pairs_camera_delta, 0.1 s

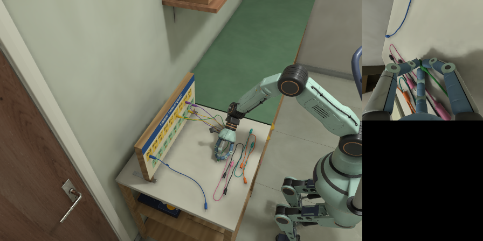R 198 186 1422, -34 94 4, 37 10 92, 10, tips 0 -15 147, 11 1 145, -12 1 145. Base. Camera 1198, -6 -68 -73

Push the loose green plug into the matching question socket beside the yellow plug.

grip=-10 thumb thumb_x=+0 thumb_y=-1 thumb_z=+0 index index_x=-15 index_y=-2 index_z=-8 middle middle_x=+15 middle_y=-2 middle_z=-8 | base forward=+0 left=+0 turn_left=+0.0
